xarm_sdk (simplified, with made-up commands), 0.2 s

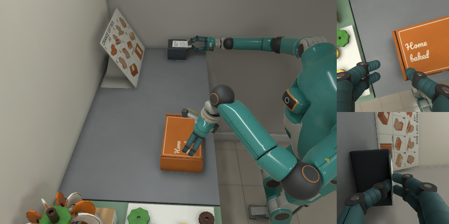R 541 -666 76, 100 7 0, 0 -1 100, 0, tips 0 -7 145, 12 5 147, -12 6 146. L 554 226 180, 33 -3 -94, -33 -94 -9, 42, tips 0 30 145, 12 -29 147, -12 -29 147. Base. Camera 603 873 920, 3 -74 -67, -100 -5 0
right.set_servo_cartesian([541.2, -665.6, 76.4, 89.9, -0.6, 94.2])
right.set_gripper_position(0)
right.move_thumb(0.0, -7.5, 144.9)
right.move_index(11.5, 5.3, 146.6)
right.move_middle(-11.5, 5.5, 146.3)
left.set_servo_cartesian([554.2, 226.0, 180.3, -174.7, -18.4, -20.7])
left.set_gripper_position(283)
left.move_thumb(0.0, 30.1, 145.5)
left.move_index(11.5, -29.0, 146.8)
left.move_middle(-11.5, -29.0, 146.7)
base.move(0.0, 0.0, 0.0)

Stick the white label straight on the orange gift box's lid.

right.set_servo_cartesian([534.8, -665.9, 93.4, 92.5, -0.6, 94.2])
right.move_thumb(0.0, 4.2, 139.3)
right.move_index(11.5, -3.4, 142.5)
right.move_middle(-11.5, -3.4, 142.5)
left.set_servo_cartesian([553.9, 226.1, 180.6, -174.7, -18.4, -20.7])
left.set_gripper_position(245)
left.move_thumb(0.0, 27.1, 145.5)
left.move_index(11.5, -26.6, 146.8)
left.move_middle(-11.5, -26.7, 146.8)
base.move(0.1, 0.0, 0.0)
